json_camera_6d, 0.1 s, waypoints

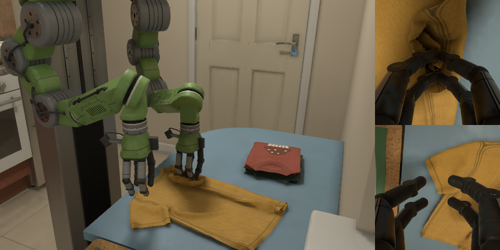R -118 155 868, 4 94 34, 14 -34 93, 29, tips 18 -23 147, 18 23 146, -18 23 147, -18 -23 146. L 8 158 1091, 0 93 36, 55 -30 78, 0, tips 18 7 148, 18 -8 148, -18 -4 147, -18 5 147. Base. Camera 574, 0 -93 -36
{"right": {"position": [-0.118, 0.155, 0.868], "rotation": [-0.989, -0.008, 0.148, 0.142, -0.341, 0.929], "gripper": 0.029, "thumb": [0.018, -0.023, 0.147], "index": [0.018, 0.023, 0.146], "middle": [-0.018, 0.023, 0.147], "ring": [-0.018, -0.023, 0.146]}, "left": {"position": [0.008, 0.158, 1.091], "rotation": [-0.837, -0.195, 0.511, 0.547, -0.303, 0.780], "gripper": 0.000, "thumb": [0.018, 0.007, 0.148], "index": [0.018, -0.008, 0.148], "middle": [-0.018, -0.004, 0.147], "ring": [-0.018, 0.005, 0.147]}, "base": [0.000, 0.000, 0.000]}

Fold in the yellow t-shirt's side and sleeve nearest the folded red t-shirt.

{"right": {"position": [-0.119, 0.155, 0.868], "rotation": [-0.988, -0.006, 0.156, 0.149, -0.340, 0.929], "gripper": 0.029, "thumb": [0.018, -0.023, 0.147], "index": [0.018, 0.023, 0.147], "middle": [-0.018, 0.023, 0.147], "ring": [-0.018, -0.022, 0.147]}, "left": {"position": [0.008, 0.145, 1.087], "rotation": [-0.837, -0.195, 0.511, 0.547, -0.303, 0.780], "gripper": 0.010, "thumb": [0.018, 0.019, 0.146], "index": [0.018, -0.017, 0.146], "middle": [-0.018, -0.018, 0.146], "ring": [-0.018, 0.018, 0.146]}, "base": [0.000, 0.000, 0.000]}
